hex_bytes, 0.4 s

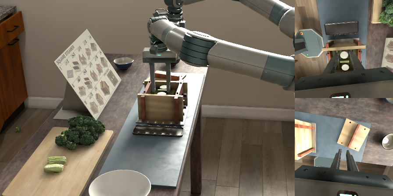R 89 812 2107, 0 100 0, 20 0 98, 20. L 13 827 1783, 0 100 0, -99 0 13, 46. Base. Camera 976, -2 44 90, 100 5 0

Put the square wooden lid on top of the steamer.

80C8078108077FD81DCFBA3D8437857F37F8484A32800800800
